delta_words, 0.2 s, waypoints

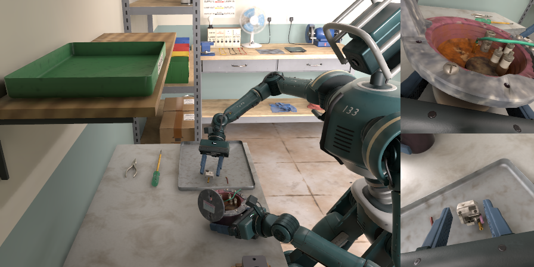R 32 665 1195, -20 66 -72, -97 0 26, 50. L 71 679 926, -73 29 61, 64 -2 77, 99. Base. Camera 703, 0 39 92, 100 1 0

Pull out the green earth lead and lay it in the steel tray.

R up 4 away 1 L right 0 tipaway 0 close 10
